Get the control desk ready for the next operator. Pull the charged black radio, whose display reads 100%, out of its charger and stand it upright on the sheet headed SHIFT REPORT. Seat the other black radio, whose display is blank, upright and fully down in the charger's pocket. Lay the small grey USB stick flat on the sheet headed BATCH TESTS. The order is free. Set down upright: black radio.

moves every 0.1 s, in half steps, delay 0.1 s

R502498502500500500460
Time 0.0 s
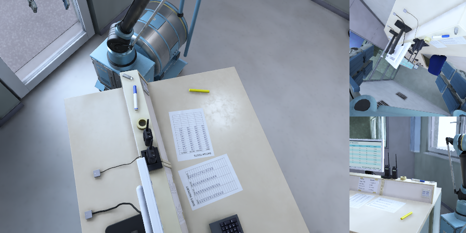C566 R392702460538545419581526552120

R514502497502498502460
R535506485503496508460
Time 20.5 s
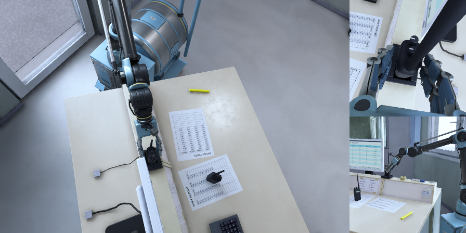C566 R503754321519575437404500472060

R482494567
R482492565
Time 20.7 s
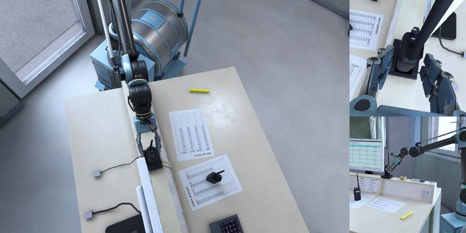C566 R502754326519575436404500472060

R487494551
R493496532
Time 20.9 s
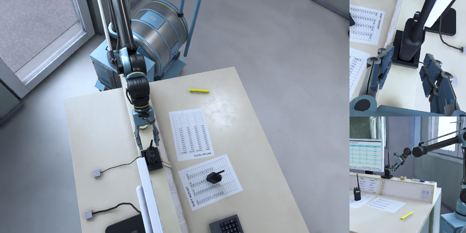C566 R499753333519575436404500472060

hold
hold
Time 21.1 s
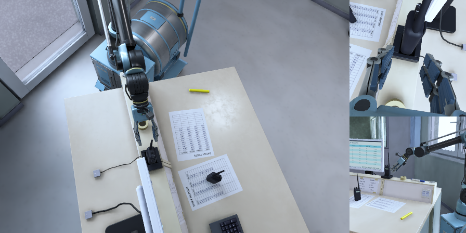C566 R499753335519575436404500472060

hold
hold
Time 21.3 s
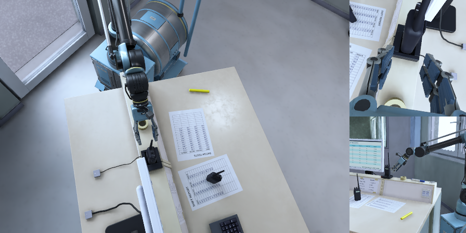C566 R499753335519575437404500472060

R494498522502494502469
R486500547502486502500
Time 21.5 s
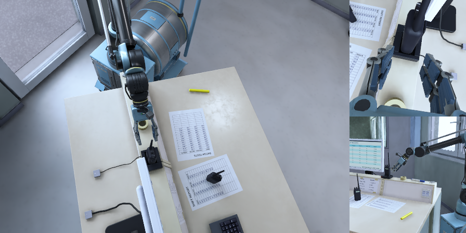C566 R498753336519576437404500471058

R478500570502480502500
R473502584502476502500
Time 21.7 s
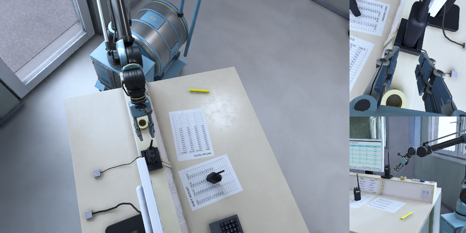C566 R496753343523576439407500464029

R469502596502474502500
R467502599504472502500
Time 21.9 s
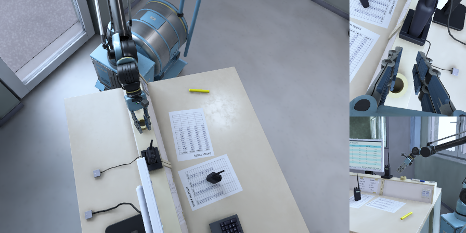C566 R492754354529576442411499455029

R467502599504472502500
R467502598504472502500
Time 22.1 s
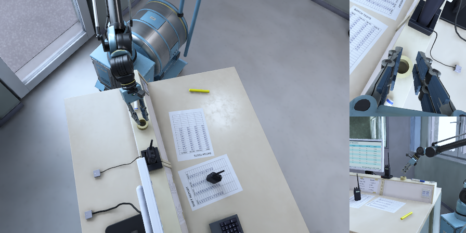C566 R488754367535577447418499443029

R469502600504470502500
R469502600504470502500
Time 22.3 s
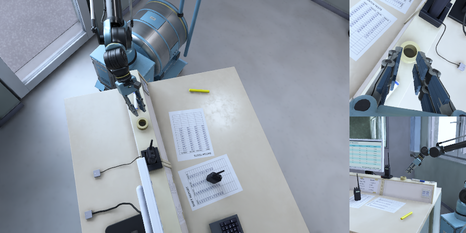C566 R485754375539578451423499437029

R467504599504472504500
R467504599504472504500
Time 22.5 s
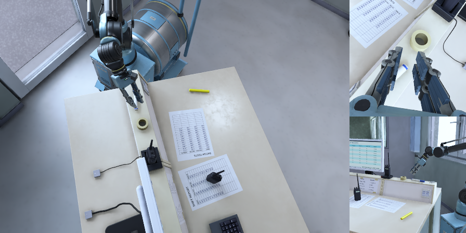C566 R481755388544579458432499427029

R467502599504472502500
R467502599504472502500
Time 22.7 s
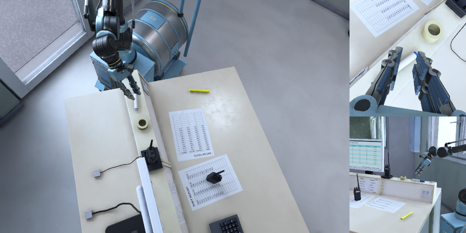C566 R478755396547580462438499422029

R467502599504470504500
R467502598504470504500
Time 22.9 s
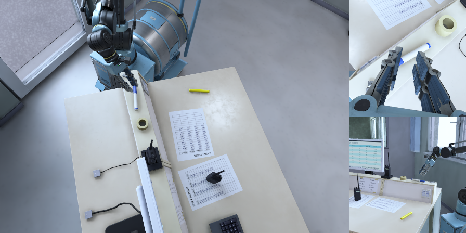C566 R473756409551581469449499414029

R468502594504474502500
R470502586504476502500
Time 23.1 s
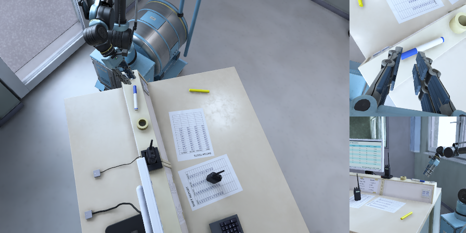C566 R470756419553581474457499410029

R478502566504480502500
R486500545504486502500
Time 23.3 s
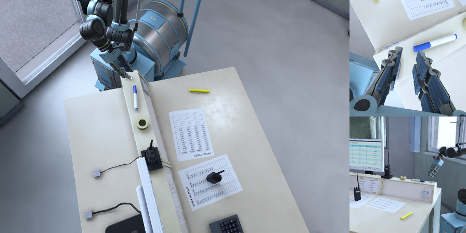C566 R468756424554581478462499407029

R494500524
R497498510502498502500
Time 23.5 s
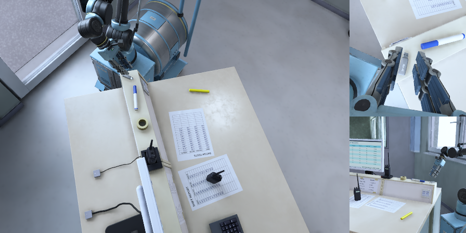C566 R467757427554582480465500406029

R500498502
hold
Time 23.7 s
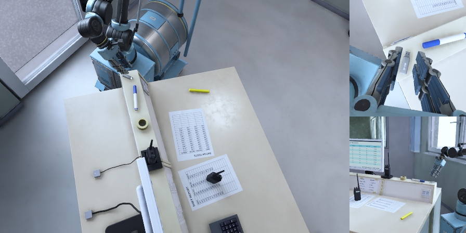C566 R467757427554582480465500406029

hold
hold
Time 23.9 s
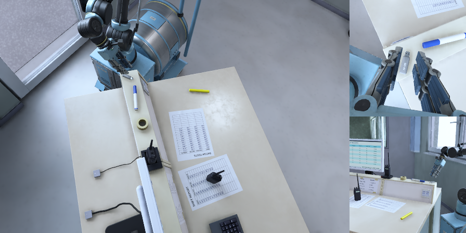C566 R467757427554582480465500406029

R510514499500502500500
R518530496500506500500
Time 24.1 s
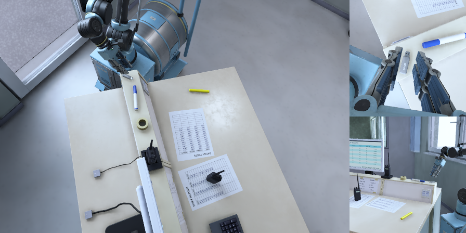C566 R468758427554582480465500406029

R520536496500506500500
R514536497498504500500
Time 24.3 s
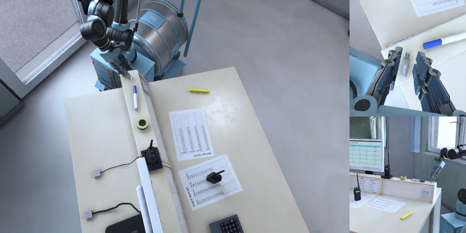C566 R470763426553582479462500407029

R508532499
R504526500
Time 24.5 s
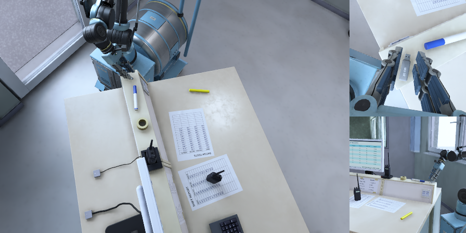C566 R471767426553582478462500408029

R502514502
hold
